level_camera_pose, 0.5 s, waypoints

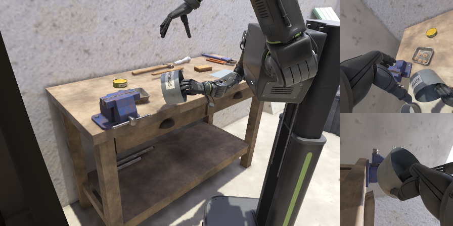R 43 394 985, -95 27 14, -28 -58 -76, 0, tips 13 33 104, 18 43 105, 5 42 103, -11 45 101, -23 52 91. L 26 135 929, 0 100 0, 100 0 -9, 81, tips 13 10 103, 18 -89 104, 3 -90 105, -11 -90 102, -24 -88 86. Camera 1342, 1 45 89, 100 -1 0
R511598496405527514472442424000t500500500i500500500m500500500r500500500l500500500 L507534482500600500600500491081t500500500i500500500m500500500r500500500l500500500

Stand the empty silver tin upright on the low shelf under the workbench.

R547629476419558510444428460000t504535478i497476486m499492495r501494497
